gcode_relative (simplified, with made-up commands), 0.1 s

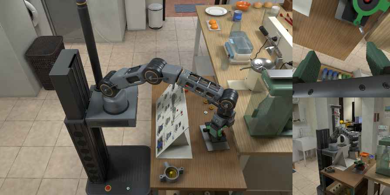R 604 -260 1085, 0 -1 -100, 79 61 0, 88. Base. Camera 301 -969 1964, -4 72 -69, 100 2 -4

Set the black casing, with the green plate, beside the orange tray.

G91 G1 X4.2 Y24.1 Z-1.2 A-0.1 B0.1 C3.5 S88.0
